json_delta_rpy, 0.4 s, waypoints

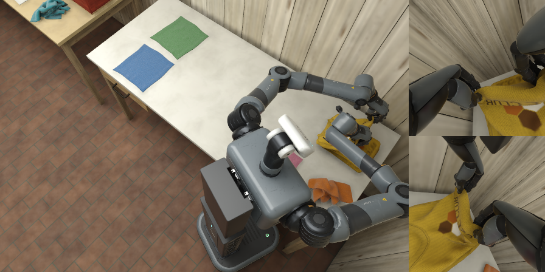R 573 22 974, 7 -1 -100, 88 -48 7, 2, tips 14 43 120, 25 61 125, 6 62 125, -13 55 121. L 701 65 980, 5 -6 -100, -64 77 -8, 1, tips 17 -42 122, 25 -60 125, 6 -60 126, -13 -52 121. Base. Camera -250 -219 2230, 16 41 -90, 89 -45 -4

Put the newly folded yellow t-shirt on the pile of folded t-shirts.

{"right": {"position": {"x": 26.1, "y": -54.0, "z": -56.6}, "rotation": {"roll": 0.0, "pitch": -0.2, "yaw": 0.1}, "grip": 0.01, "thumb": {"thumb_x": 7.0, "thumb_y": 27.4, "thumb_z": -15.1}, "index": {"index_x": -1.9, "index_y": -21.5, "index_z": -9.0}, "middle": {"middle_x": 0.0, "middle_y": -14.1, "middle_z": -6.4}, "ring": {"ring_x": 0.0, "ring_y": -0.8, "ring_z": -0.5}}, "left": {"position": {"x": 28.8, "y": -59.4, "z": -60.3}, "rotation": {"roll": 0.5, "pitch": -0.4, "yaw": 0.0}, "grip": 0.00, "thumb": {"thumb_x": 4.3, "thumb_y": -30.3, "thumb_z": -16.7}, "index": {"index_x": -1.8, "index_y": 23.3, "index_z": -10.7}, "middle": {"middle_x": 0.0, "middle_y": 13.4, "middle_z": -6.9}, "ring": {"ring_x": -0.1, "ring_y": -0.2, "ring_z": -0.1}}}
